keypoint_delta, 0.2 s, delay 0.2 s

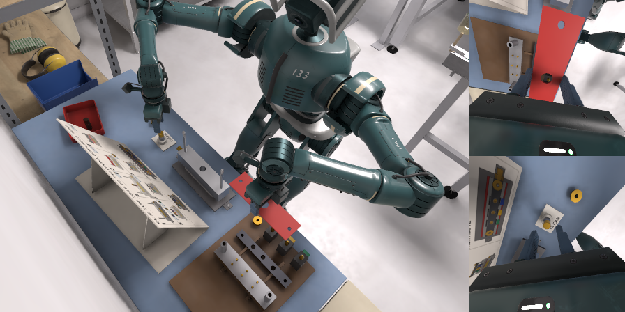R -191 884 702, -2 100 0, 7 0 100, 36. L 121 770 375, 1 100 0, 74 0 67, 55. Base. Camera 984, 5 83 55, 100 -6 0

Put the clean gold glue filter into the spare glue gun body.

R499512500501499499501499499 L500500500496500496505500504
